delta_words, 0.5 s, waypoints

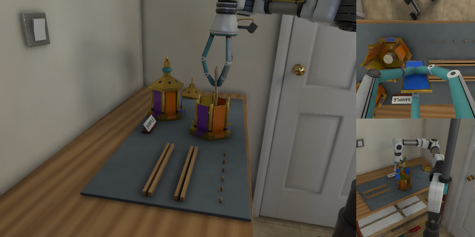R 130 211 813, -3 100 0, -67 -2 -74, 2, tips 0 -6 199, 5 3 199, -9 5 200. Base. Camera 441, 1 38 92, 100 -2 0

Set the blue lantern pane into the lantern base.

R right 71 down 28 away 86 tipaway 1 tipleft 1 close 2t500504498i493496497m510494496 B500500500
